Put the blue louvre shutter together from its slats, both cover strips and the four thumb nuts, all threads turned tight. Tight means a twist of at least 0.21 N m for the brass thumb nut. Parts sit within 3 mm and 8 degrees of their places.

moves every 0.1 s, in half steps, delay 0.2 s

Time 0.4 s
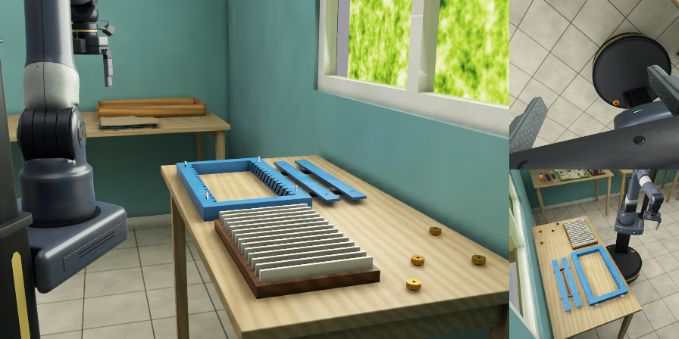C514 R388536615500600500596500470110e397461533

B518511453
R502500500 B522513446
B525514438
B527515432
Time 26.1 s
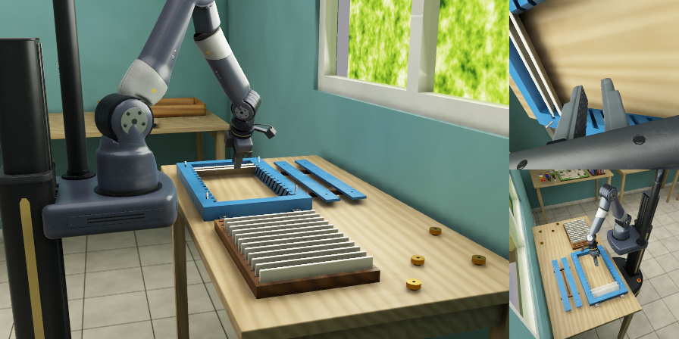C514 R485598645485585550524552418018e463474595

R529490387477498494500
R531492385477498494500
R531492385477500494500
R531494383475500494500
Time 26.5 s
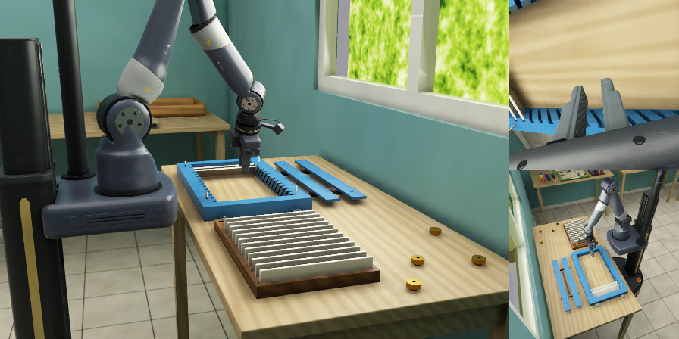C514 R492596621489593536526538411018e460469583

R529494385475500494500
R529494387477500494500
R531496383477500494500
R531496383477500494500
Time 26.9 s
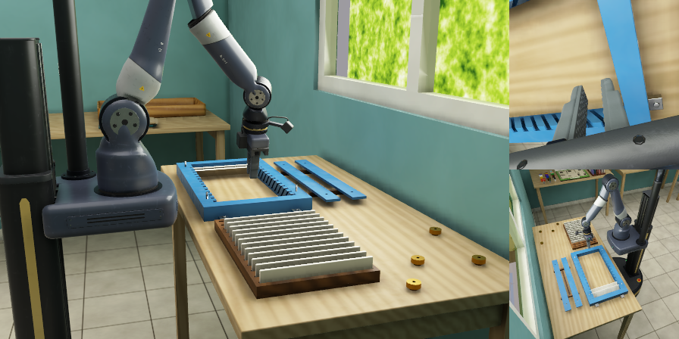C514 R498594597493598520527521406018e458466575

R530498389477500494500
R528498396477500494500
R525500410486500495500
R519500430
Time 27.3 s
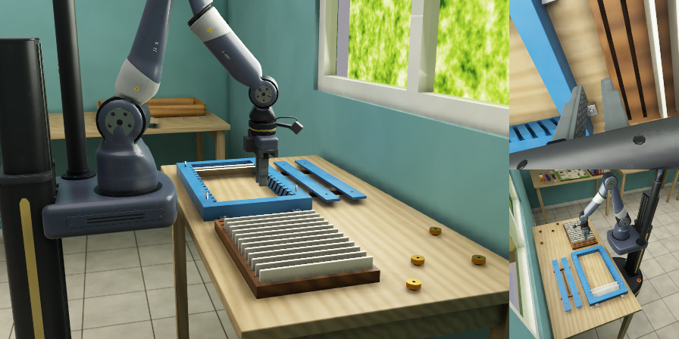C514 R504594576497600507528508404018e458466568

R509502461
R503500488
R502500500498500500500
hold
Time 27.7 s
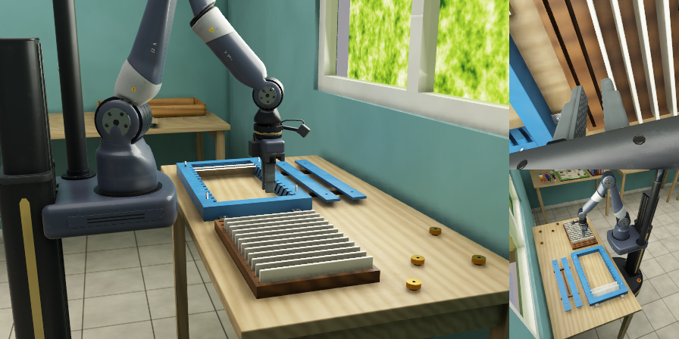C514 R508594561499600501528502404018e459466563

hold
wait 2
R498498500
R498498502
hold
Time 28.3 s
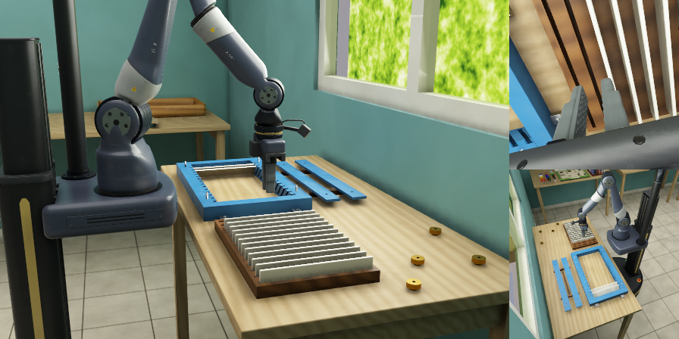C514 R508594561499600500528501404018e460467563

hold
hold
R503522486
R506542475
R506552475500500498500
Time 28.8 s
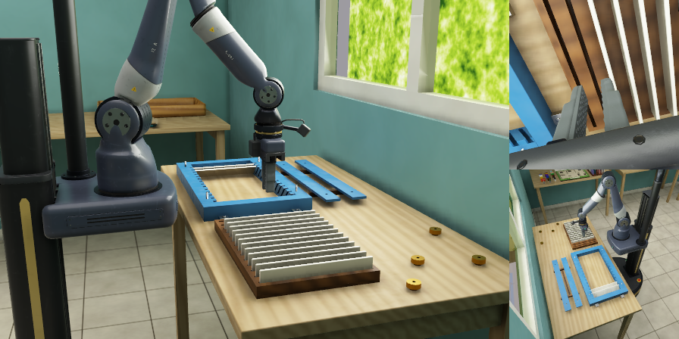C514 R508594562499600500528501404018e459466563

R505554484
R501552492
R500546496
R498530498
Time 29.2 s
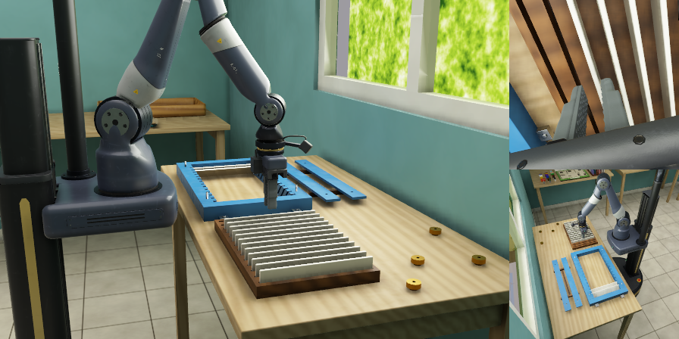C514 R509604557500600501528501404018e469471560

R500514500
hold
hold
R498498500500498500482
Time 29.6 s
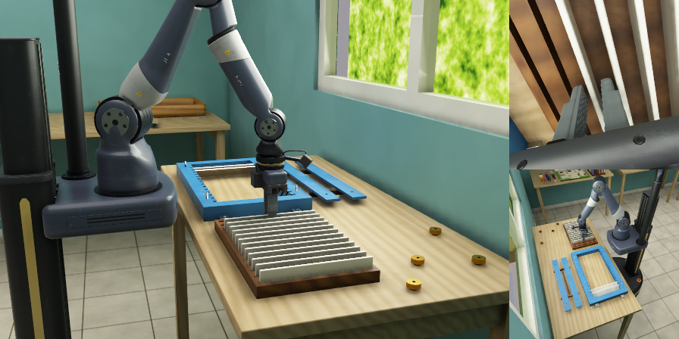C514 R509611557500600500528501404018e475476560

hold
hold
hold
hold
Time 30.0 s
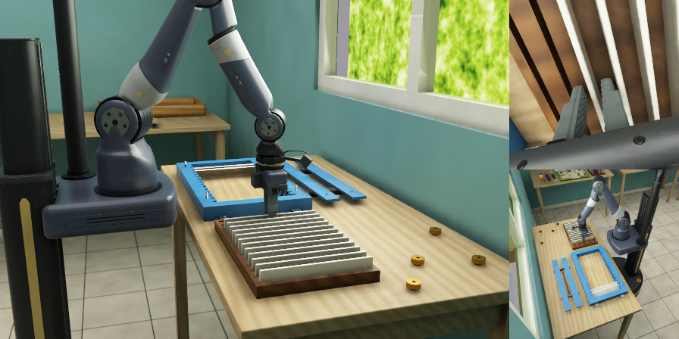C514 R509611557500600500529500404018e475475560

hold
hold
hold
hold
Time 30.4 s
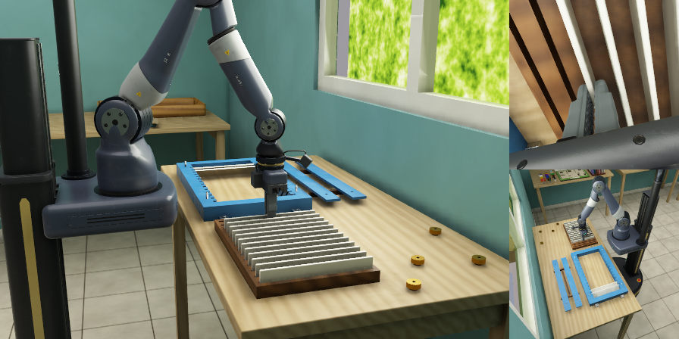C514 R509611557500600500529500404005e475475560

hold
R500492498
R500482498
R500466500
R498452502
R493438517
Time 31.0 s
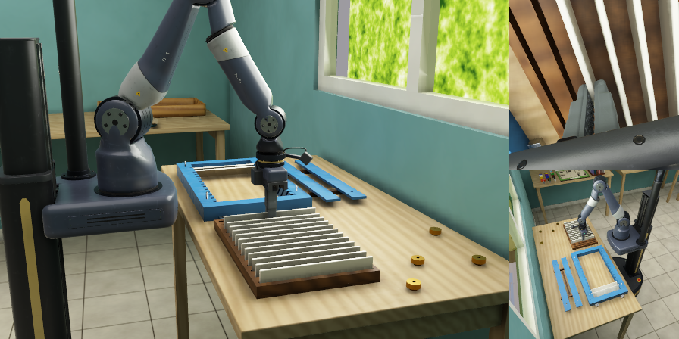C514 R509610557500600501529501404005e474474560

R489432537
R481440568506502502500
R475454592512502503500
R470468607520500504500
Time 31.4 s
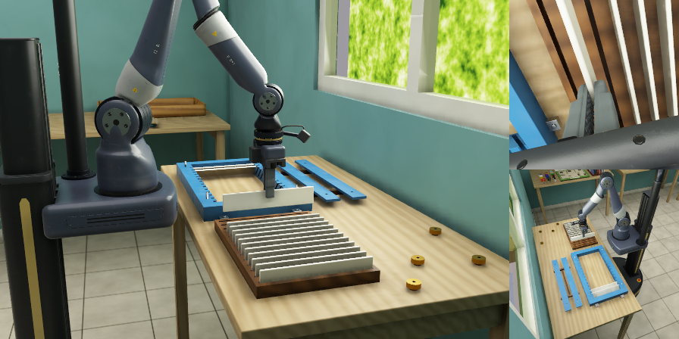C514 R508596562500600501529501404005e462468563

R469478613525500506500
R469486615527500508500
R467492617529500508500
R469498617529500506500
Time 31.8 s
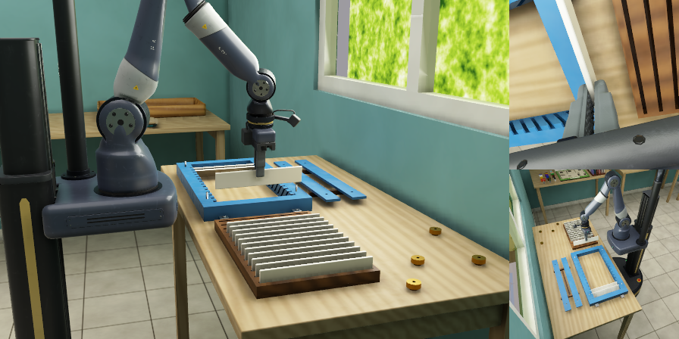C514 R501589585496599514528515405005e453464569

R469500617529502506500
R469504615529502506500
R469506615529502506500
R469510615527500506500
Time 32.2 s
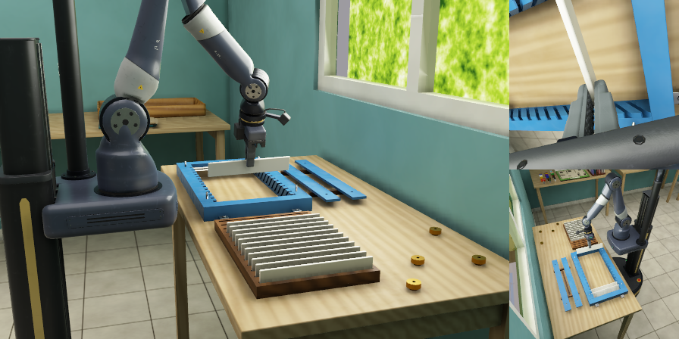C514 R496589607493595531526532409005e453464574

R471512613527500506500
R471514613529502506500
R471516613529502506500
R470522611527500506500
